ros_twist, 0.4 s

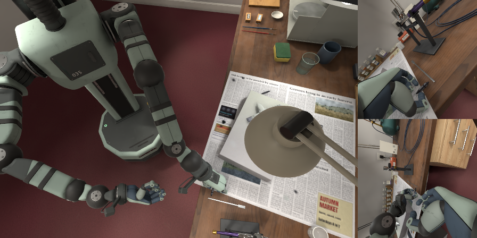R 630 49 869, 2 97 26, 58 20 -79, 9, tips 15 24 91, 14 55 92, 6 37 63, -8 34 55. L 714 205 749, 9 -10 -99, -76 -65 0, 10, tips 14 -23 90, 15 -56 92, 5 -37 62, -8 -34 55. Camera 744 114 1522, -41 14 -90, 48 87 -9

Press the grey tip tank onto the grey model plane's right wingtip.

right_twist: {linear: {x: 0.000, y: 0.000, z: 0.000}, angular: {x: 0.00, y: 0.00, z: 0.00}}
right_gripper: {position: 0.009}
right_thumb: {thumb_x: 0.000, thumb_y: 0.000, thumb_z: 0.000}
right_index: {index_x: 0.000, index_y: 0.000, index_z: 0.000}
right_middle: {middle_x: 0.000, middle_y: 0.000, middle_z: 0.000}
right_ring: {ring_x: 0.000, ring_y: 0.000, ring_z: 0.000}
left_twist: {linear: {x: -0.003, y: -0.001, z: -0.001}, angular: {x: 0.00, y: 0.00, z: 0.00}}
left_gripper: {position: 0.011}
left_thumb: {thumb_x: 0.000, thumb_y: 0.000, thumb_z: 0.000}
left_index: {index_x: 0.000, index_y: 0.000, index_z: 0.000}
left_middle: {middle_x: 0.000, middle_y: 0.000, middle_z: 0.000}
left_ring: {ring_x: 0.000, ring_y: 0.000, ring_z: 0.000}
